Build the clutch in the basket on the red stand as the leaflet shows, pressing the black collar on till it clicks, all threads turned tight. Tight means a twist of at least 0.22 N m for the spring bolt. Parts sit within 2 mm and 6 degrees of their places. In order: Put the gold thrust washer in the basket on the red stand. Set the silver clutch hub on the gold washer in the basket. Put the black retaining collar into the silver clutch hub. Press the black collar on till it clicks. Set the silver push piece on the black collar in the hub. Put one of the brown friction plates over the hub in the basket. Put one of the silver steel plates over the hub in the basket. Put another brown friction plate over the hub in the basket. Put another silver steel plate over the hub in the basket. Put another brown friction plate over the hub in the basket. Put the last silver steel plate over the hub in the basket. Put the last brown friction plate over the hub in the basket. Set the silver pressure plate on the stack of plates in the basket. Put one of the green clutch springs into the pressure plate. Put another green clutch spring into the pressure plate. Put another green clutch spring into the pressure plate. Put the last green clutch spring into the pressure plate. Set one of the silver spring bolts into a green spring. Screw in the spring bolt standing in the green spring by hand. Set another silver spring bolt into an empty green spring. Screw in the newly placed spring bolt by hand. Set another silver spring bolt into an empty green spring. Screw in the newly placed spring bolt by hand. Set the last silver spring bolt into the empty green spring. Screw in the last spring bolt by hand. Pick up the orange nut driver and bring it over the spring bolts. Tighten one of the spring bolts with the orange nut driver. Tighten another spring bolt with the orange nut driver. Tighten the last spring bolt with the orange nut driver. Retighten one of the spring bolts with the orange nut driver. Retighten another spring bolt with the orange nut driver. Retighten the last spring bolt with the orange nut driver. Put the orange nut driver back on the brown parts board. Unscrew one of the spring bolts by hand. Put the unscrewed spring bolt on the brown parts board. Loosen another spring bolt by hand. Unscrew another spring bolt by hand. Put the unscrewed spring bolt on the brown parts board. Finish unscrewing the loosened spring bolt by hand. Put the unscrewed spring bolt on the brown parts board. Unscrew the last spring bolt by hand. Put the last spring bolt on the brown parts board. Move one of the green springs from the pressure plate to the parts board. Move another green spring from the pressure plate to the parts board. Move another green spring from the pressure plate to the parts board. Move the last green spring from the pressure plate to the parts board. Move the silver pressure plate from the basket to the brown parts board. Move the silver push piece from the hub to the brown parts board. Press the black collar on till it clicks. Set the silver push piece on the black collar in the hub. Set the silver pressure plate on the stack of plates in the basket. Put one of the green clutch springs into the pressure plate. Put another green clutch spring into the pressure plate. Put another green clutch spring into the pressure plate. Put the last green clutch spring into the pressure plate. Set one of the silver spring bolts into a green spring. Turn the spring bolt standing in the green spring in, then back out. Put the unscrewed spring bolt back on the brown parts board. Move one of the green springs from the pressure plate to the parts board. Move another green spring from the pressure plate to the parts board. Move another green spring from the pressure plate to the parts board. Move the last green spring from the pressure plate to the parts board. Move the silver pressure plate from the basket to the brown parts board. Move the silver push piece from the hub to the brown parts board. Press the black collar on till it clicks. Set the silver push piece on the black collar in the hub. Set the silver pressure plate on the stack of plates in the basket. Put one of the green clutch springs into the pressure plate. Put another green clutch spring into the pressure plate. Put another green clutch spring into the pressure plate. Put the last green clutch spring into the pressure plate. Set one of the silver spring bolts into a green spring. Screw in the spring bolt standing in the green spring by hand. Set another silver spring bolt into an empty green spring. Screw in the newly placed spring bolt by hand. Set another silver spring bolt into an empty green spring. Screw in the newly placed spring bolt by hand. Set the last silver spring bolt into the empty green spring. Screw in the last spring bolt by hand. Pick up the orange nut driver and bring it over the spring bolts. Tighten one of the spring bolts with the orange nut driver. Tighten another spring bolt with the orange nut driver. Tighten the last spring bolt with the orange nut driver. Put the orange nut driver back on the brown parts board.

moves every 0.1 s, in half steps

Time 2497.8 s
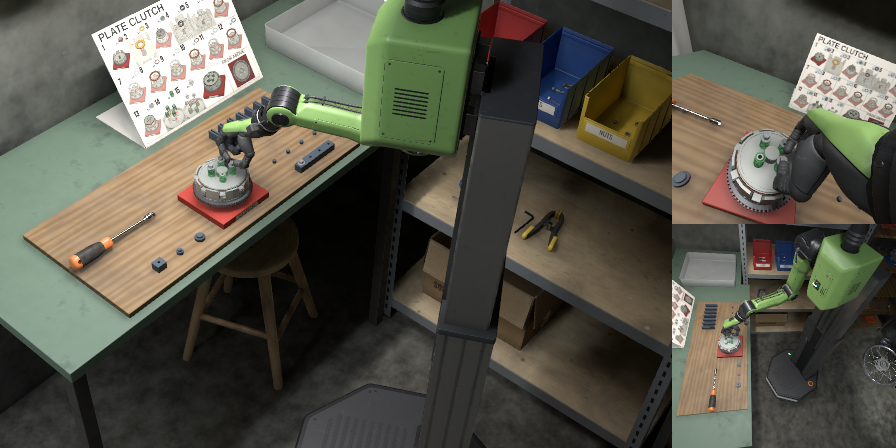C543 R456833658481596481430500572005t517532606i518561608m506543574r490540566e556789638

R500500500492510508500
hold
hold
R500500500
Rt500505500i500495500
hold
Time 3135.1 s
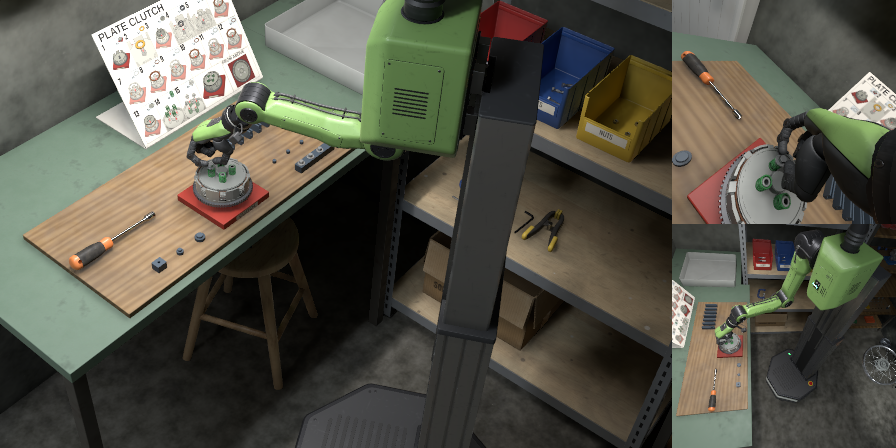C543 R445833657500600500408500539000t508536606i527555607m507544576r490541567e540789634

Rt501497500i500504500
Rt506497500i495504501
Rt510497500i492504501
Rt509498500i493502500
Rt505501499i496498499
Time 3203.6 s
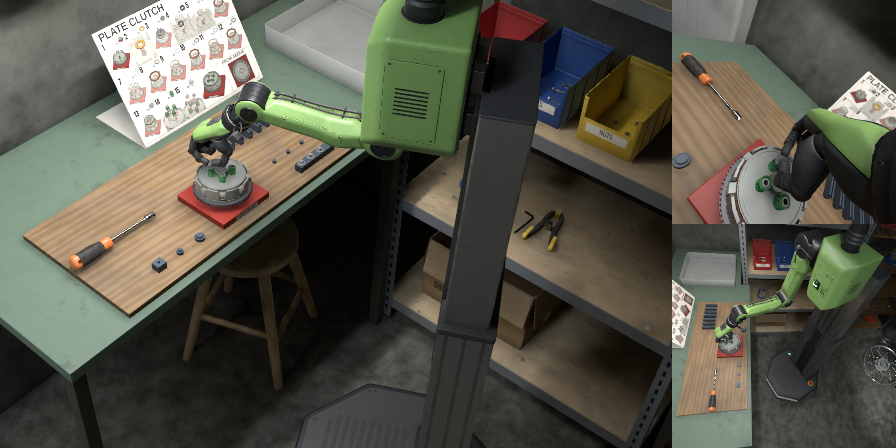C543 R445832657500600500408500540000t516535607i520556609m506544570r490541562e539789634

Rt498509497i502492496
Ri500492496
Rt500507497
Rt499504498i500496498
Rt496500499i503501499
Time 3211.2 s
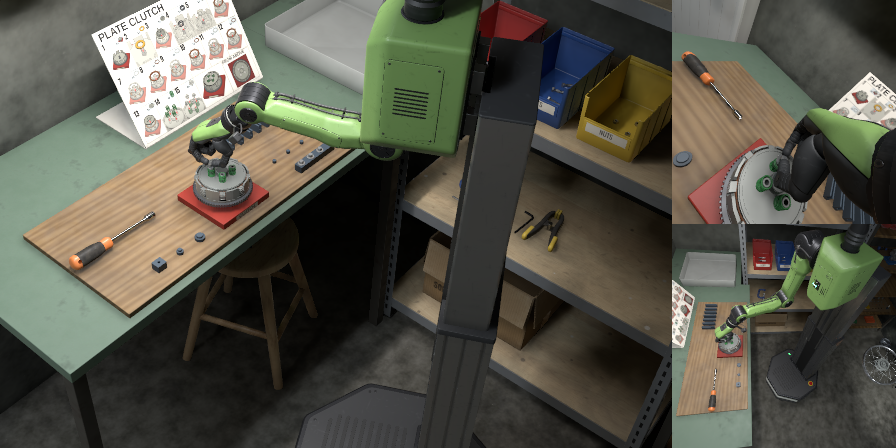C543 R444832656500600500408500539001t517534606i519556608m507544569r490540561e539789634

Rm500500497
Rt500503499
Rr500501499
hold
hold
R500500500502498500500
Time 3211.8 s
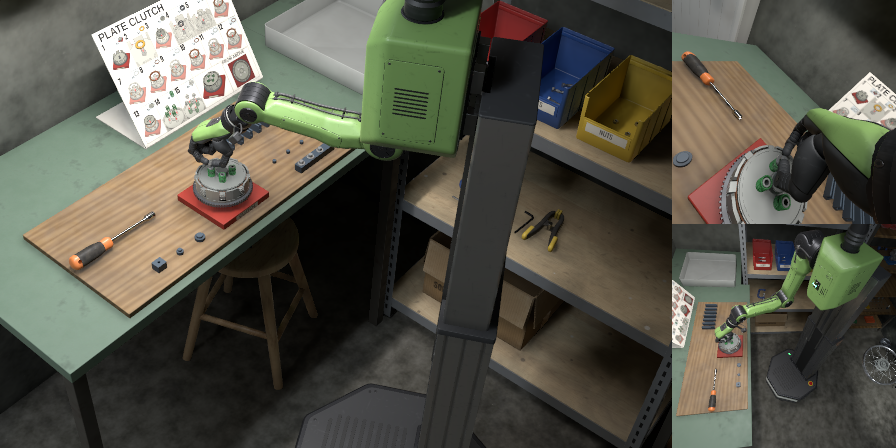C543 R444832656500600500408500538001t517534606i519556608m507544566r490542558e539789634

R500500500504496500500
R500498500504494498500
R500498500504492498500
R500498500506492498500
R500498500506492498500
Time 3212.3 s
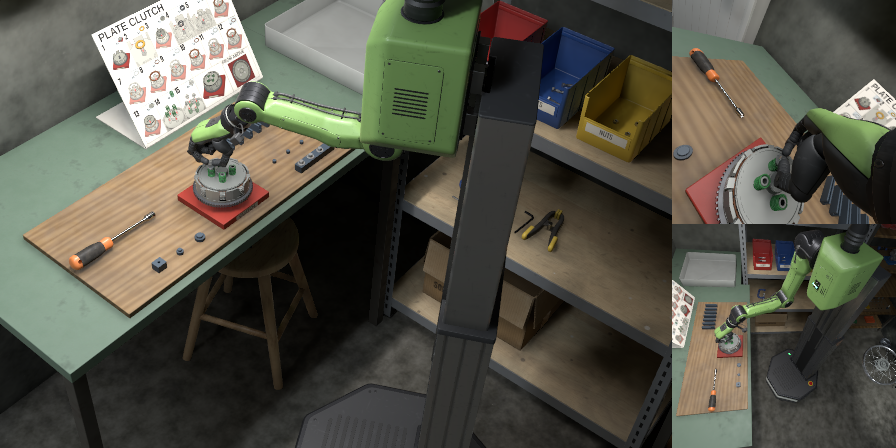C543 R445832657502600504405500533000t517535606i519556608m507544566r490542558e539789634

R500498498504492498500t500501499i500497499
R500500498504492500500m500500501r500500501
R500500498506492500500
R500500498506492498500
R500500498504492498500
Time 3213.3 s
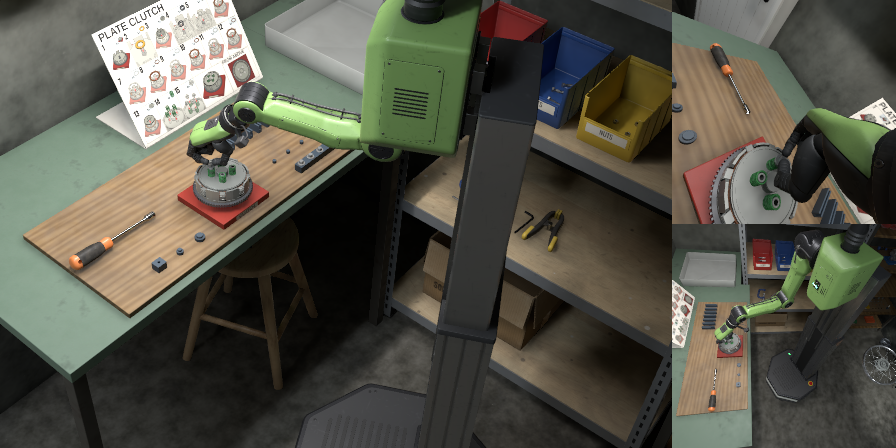C543 R444832657503599514402500519000t517535606i519555608m507544567r490542559e539789633

R500500498504492500500
R500498498506492500500
R500498500506492500500
R500498500506492500500
R500498498504494500500
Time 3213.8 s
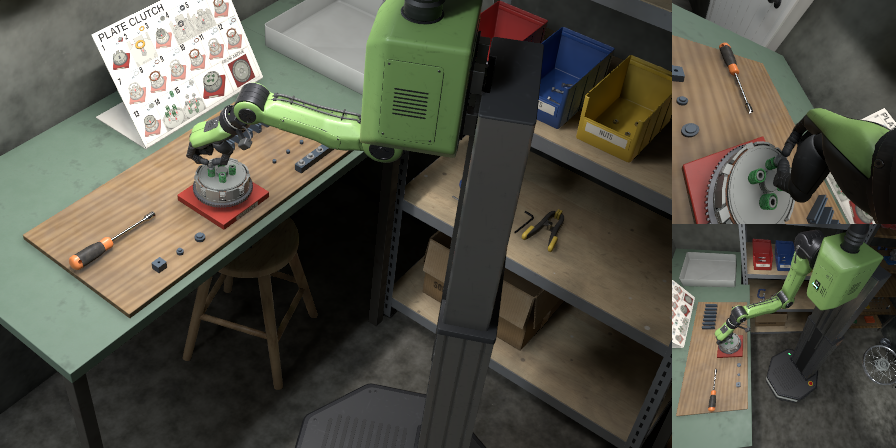C543 R444832657502598519401500512000t518535606i519555608m507544568r490541560e539790633

R500498498504494500500
R500500498506492500500
R500500498506492500500
R500498498504494500500
R500498498504494500500
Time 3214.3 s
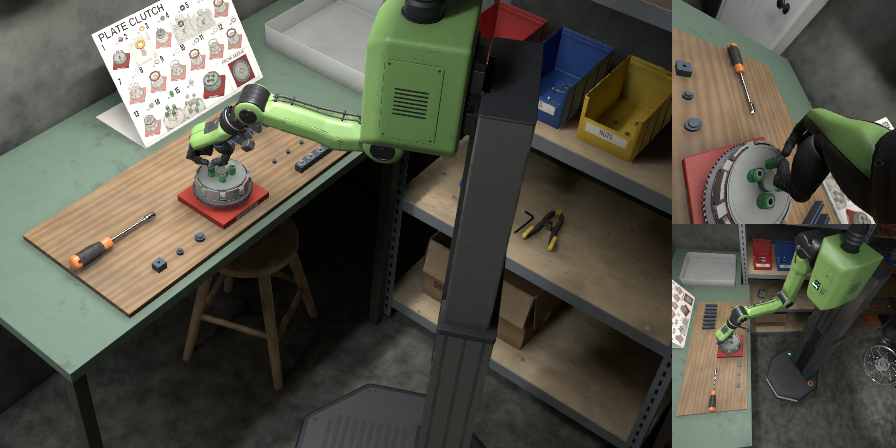C543 R444832657501597523400500506000t518535606i519555608m507544568r490541560e539790632

hold
hold
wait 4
R502498500502498500500
hold
hold
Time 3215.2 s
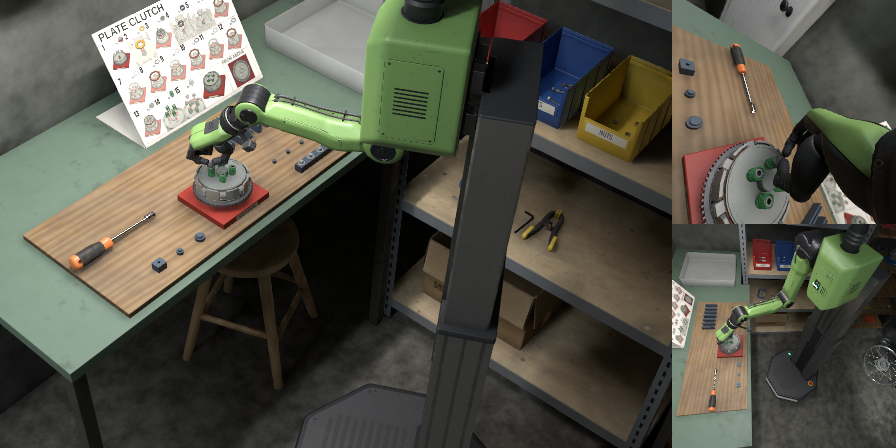C543 R444831657501597524400500504000t518535606i519555607m507544568r490541560e539790632

R500500500502498498500t499502500
hold
R502500498502498500500t500501500
R502500498i500498500m500500499r500501499
R502498500502498500500t500501500i500498500
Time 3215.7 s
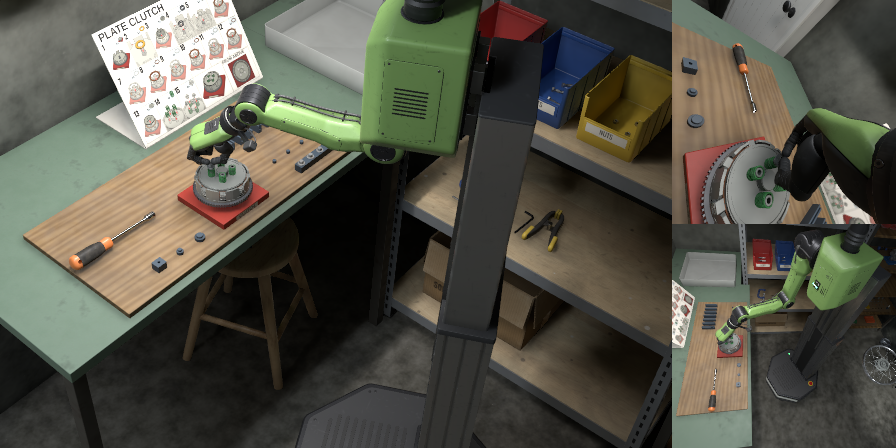C543 R444831657501597525400500503000t518537605i520553606m507544567r490541560e540790632

R500498500t500502500i500498500
Rt500503499i500498499m500500499r500500499
R498500500500498500500t500503499i500497499m500501498r500500498
Rt500504499i500496499m500501498r500501498
Rt501504499i501496499m500501498r500501498
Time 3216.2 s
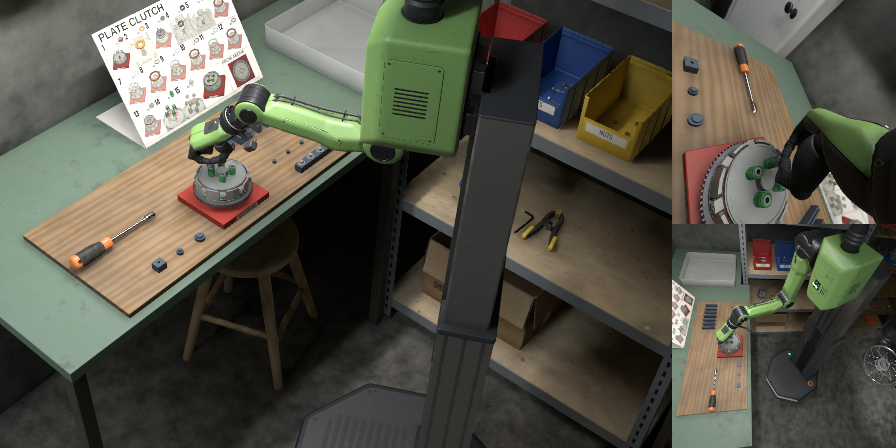C543 R444831657501597526400500501000t518539605i519550607m507545564r489543557e539790632

R500500500500500500500m500500498
Rt500502499i500499499m499500500r501500500
Rt500497500i499505500m499499505r500498504
Rt500493502i499511501m500501507r500500506
Rt500492502i499511501m500499509r500499505
Rr500499505
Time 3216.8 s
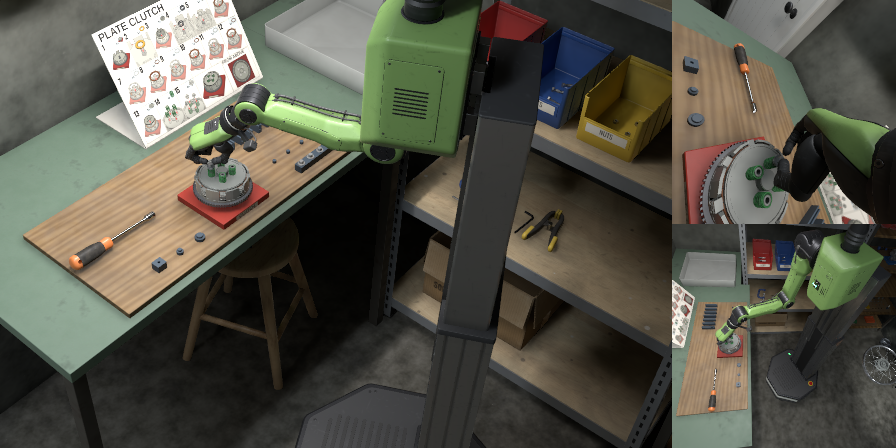C543 R444831657501597526400500501003t518534607i519560608m506545571r490542562e539790632

Rt500497499i499503500r500498504
hold
Rt500500499
R500500500498502500500
R500500500496506500500
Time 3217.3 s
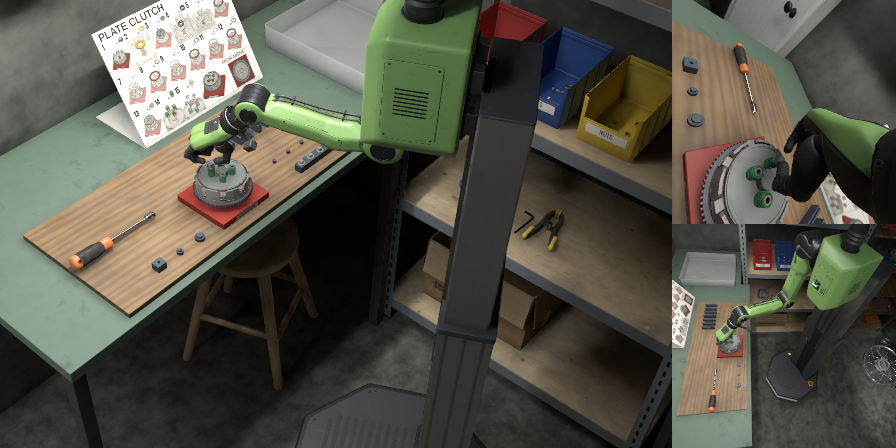C543 R444831657501597525400500502007t518531606i518563608m506543574r490540566e539790632

R500500500492512500500
R500500500490516501500
R500500502488518503500
R500500502488518503500
R500502502488518503500
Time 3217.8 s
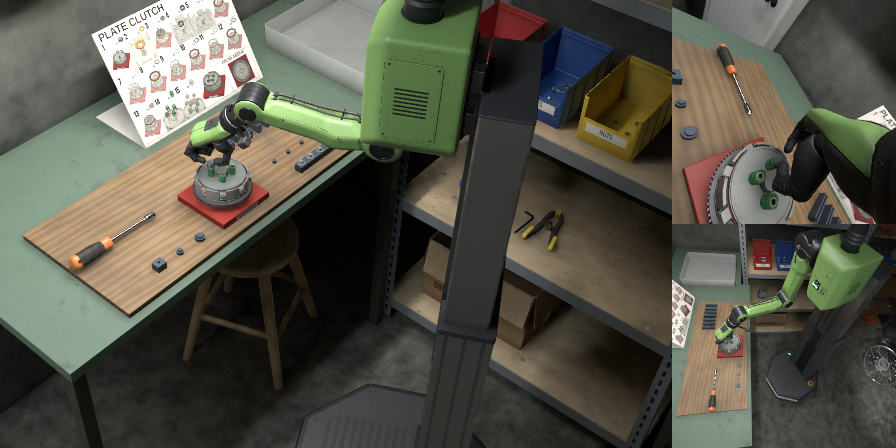C543 R444831657502599515401500517007t518531606i518563608m506543574r490540566e539790633

R500502502488518503500
R500502502488518503500
R500500500488518503500
R500500500488518503500
R500500502488518503500
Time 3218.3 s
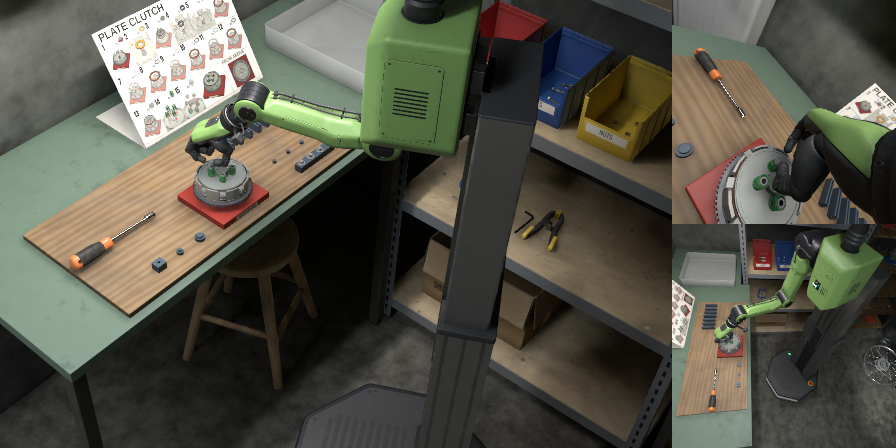C543 R444832657502600504405500532007t518531606i518563608m506543574r490540566e539789634

R502502502488518505500
R502502500488518505500
R502502500488518505500
R500502502488518507500
R500502502488518507500
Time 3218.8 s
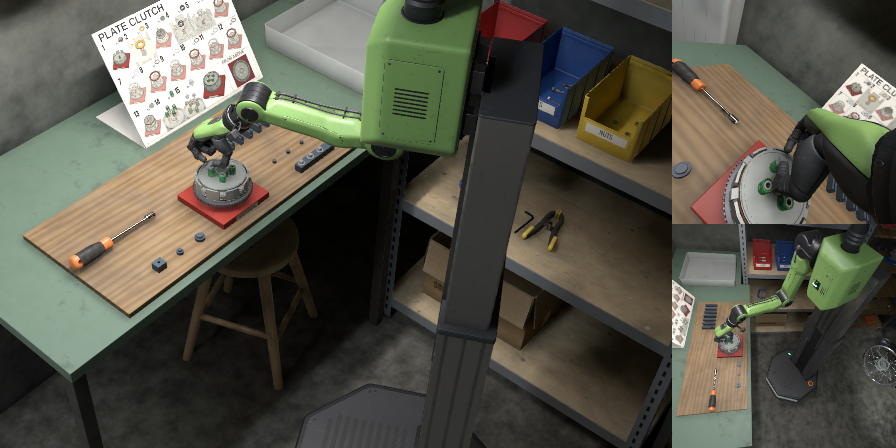C543 R444832656497600494412500548007t518531606i518563608m506543574r490540566e540789635

R502502502488518507500
R502502502488518507500
R502502500488518507500
R502500500488518509500
R502500502490516509500
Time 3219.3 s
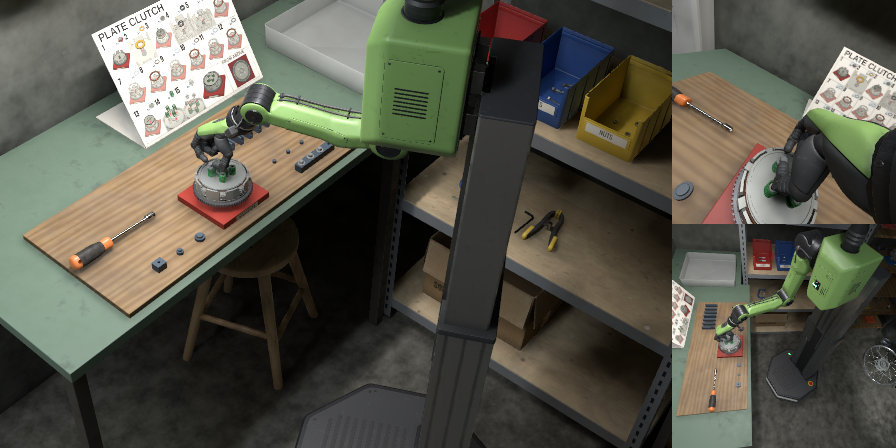C543 R445832656488598485421500561007t518531606i518563608m506543574r490540566e542789635

R502502502490516509500
R500502500488516509500
R502502500490514509500
R502500500492512506500
R500500500496506504500
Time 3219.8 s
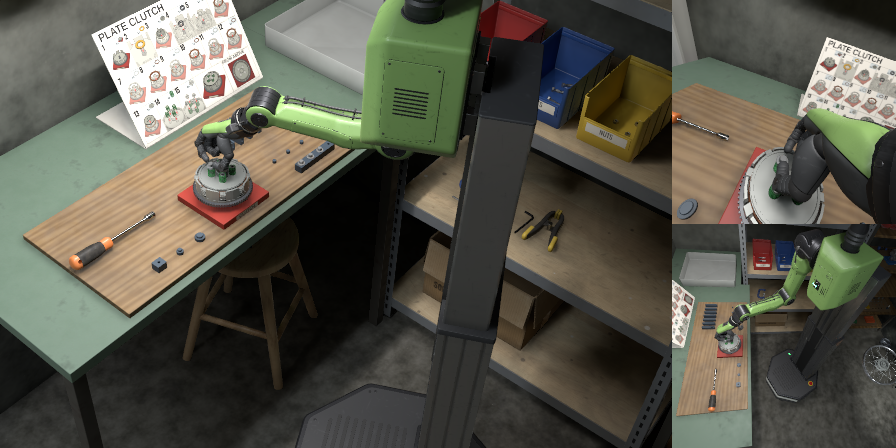C543 R445833656480596479429500570007t518531606i518563608m506543574r490540566e545790635

R500500500498502502500
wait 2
Rt500501500i500499500
Rt500505500i501495500
hold
Ri500495500
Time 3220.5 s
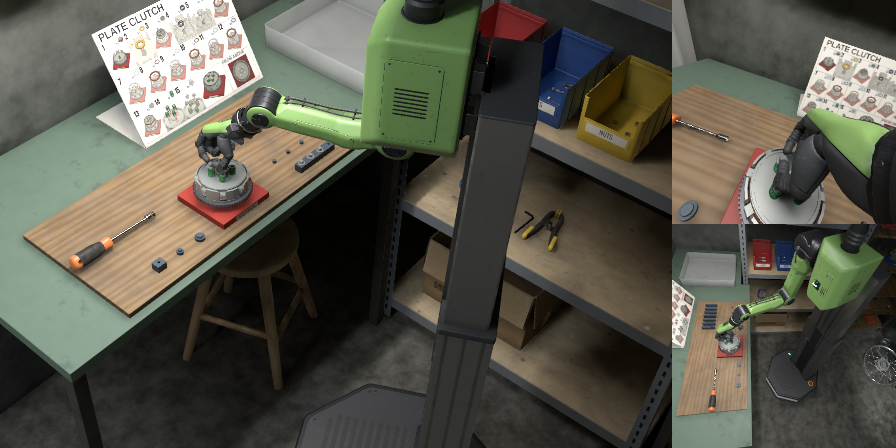C543 R445833656479596479429500570002t518534606i519559608m506543574r490540566e545790635

Rt500497500i500495500
Rt500497500i500495500
Rt500499499i500500499
Rt500503499i500498498m500500499r500500499
Rt500503499i500499499m500500497r500500497
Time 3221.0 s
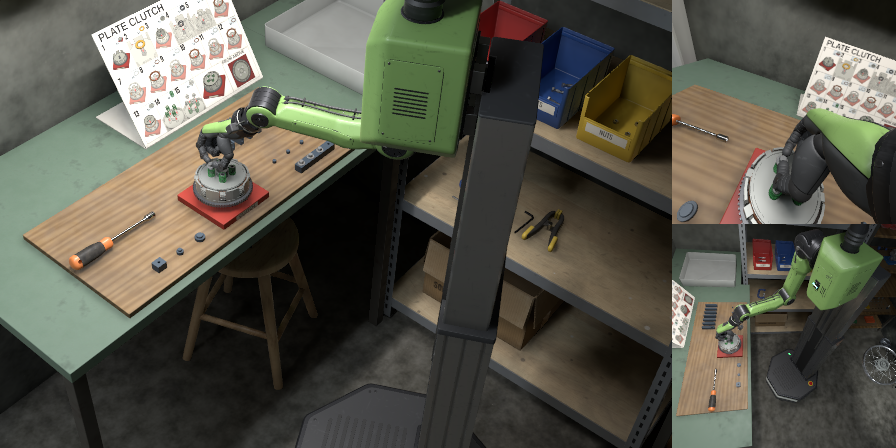C543 R445833656479596479429500570002t517533606i519556607m506543574r490540566e545790635

hold
Rt500502499i500498499m500500497r500500497
Ri500497499m500500497r500501497
Rm500500497
Rt500502500r500501498
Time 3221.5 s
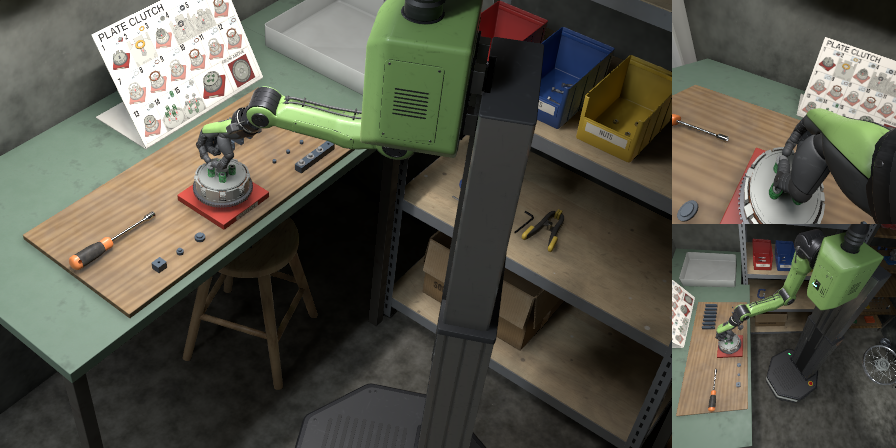C543 R445833656479595479429500570000t517534606i519556608m506544569r490541561e545790635

Rm500500498
Ri501496498r500501499
Rt501503499r500501499
Rm500501499r500501498
hold
Rt500503499
R498500500502498500500
R498500500502496498500r500499501
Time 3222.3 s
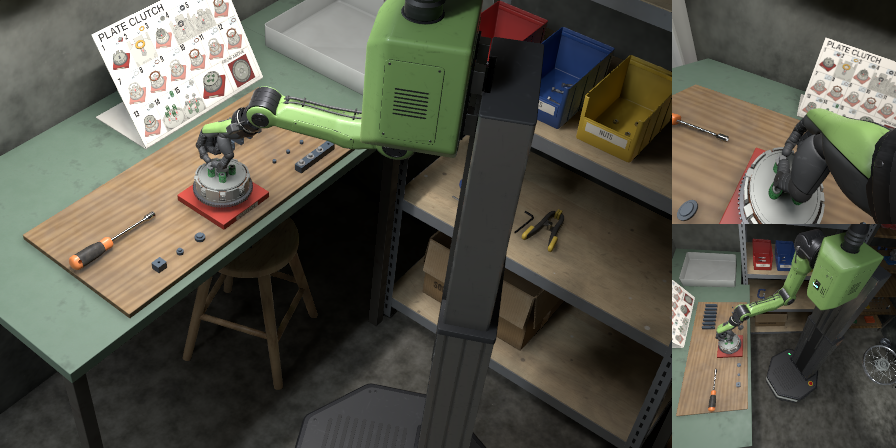C543 R445833656480596479428500570001t518534606i519556608m506545566r490542558e545790635

R498500500504494496500
R498500500506492496500
R498500500506492496500
R498500498506492494500
R498500498506492494500
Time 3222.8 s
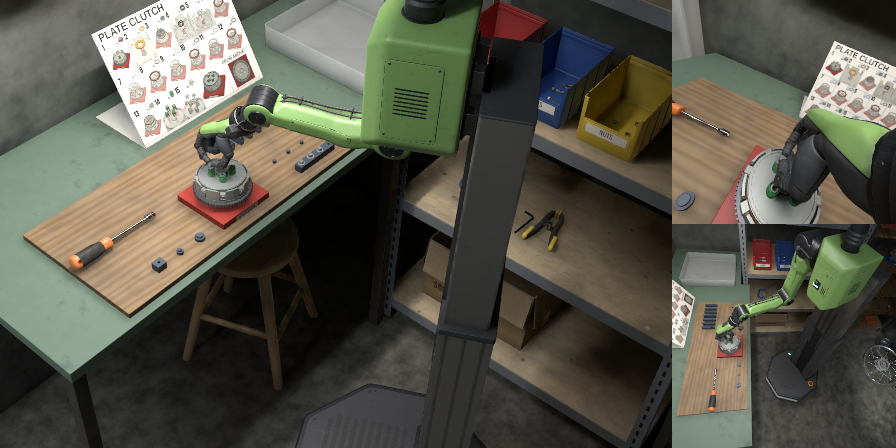C543 R445832656485597482424500565001t518534606i519556608m506545566r490541559e544790635

R498500498506492496500t501505498i501494497m500500499r500501499
R498500500506492496500
R498500498506492496500m500500498r500501498
R500500498506492496500
R500500498506492496500
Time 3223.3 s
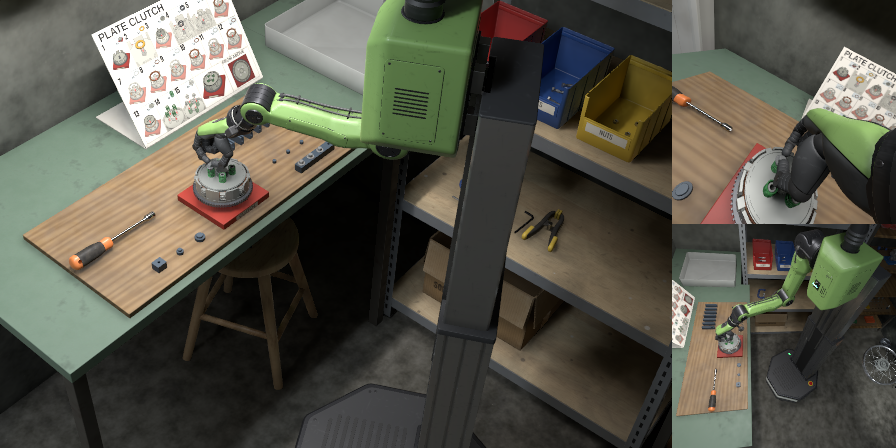C543 R445832656490599486419500559001t518534606i519555608m506545564r490543557e542789635

R500500500506492496500
R498500498506492496500
R498500498506490496500
R498500498506490498500t500506498m500501499r500501499
R500500500506492498500
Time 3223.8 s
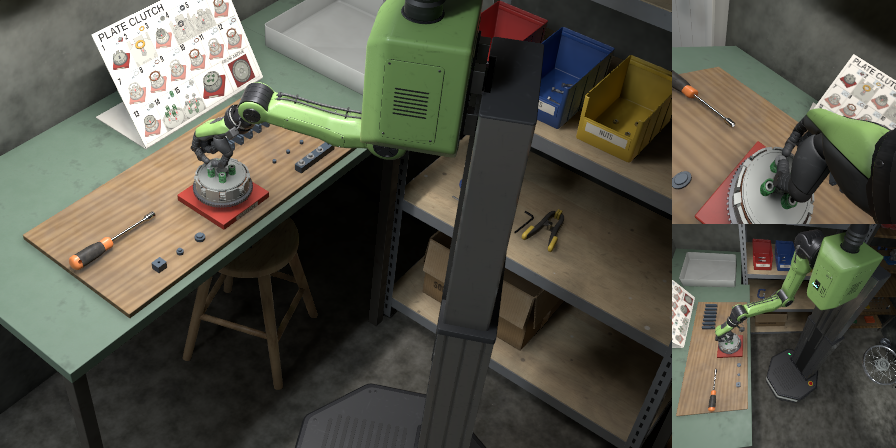C543 R445832656494599491415500553001t518534606i519555608m506545563r490543556e541789635

R500500500506492498500
R500500500506492496500
R498500498506490496500
R498500498506490496500
R500498498506492498500
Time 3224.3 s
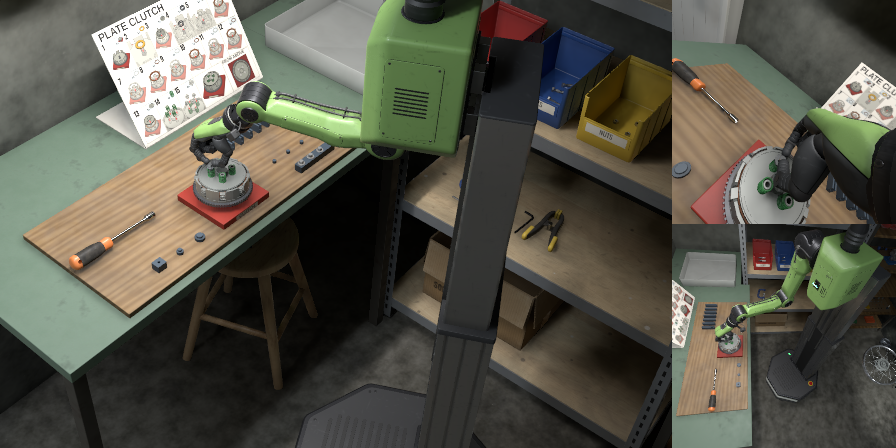C543 R445832657498600495411500546001t518534607i519555608m506546563r490544556e540789635

R500498498506492498500
R500498498506492498500
R498498498506492498500
R498498498506492498500
hold
